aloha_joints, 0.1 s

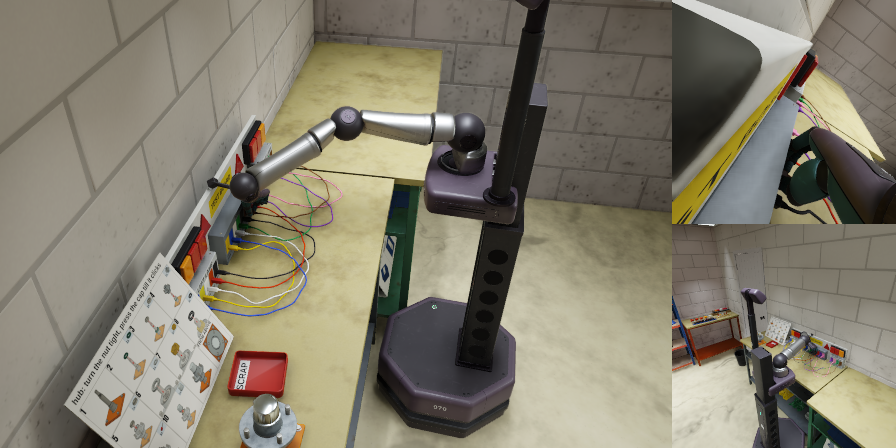R joints -15 85 53 37 88 -100 -43, 680 196 923, 12 -10 -99, 5 -99 11, 6, tips 13 37 123, 24 58 125, 6 59 124, -10 43 56, -22 42 51. Torso joints 767. Base. Camera 54 1603 2070, 19 -76 -62, -97 -24 0
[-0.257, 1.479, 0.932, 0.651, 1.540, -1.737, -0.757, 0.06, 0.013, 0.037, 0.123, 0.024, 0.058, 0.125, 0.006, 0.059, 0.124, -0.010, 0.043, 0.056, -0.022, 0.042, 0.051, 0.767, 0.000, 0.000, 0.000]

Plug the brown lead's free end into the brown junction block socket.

[-0.247, 1.471, 0.934, 0.679, 1.539, -1.732, -0.739, 0.00, 0.017, 0.060, 0.113, 0.021, 0.046, 0.121, 0.005, 0.048, 0.119, -0.010, 0.043, 0.055, -0.021, 0.041, 0.051, 0.767, 0.000, 0.000, 0.000]
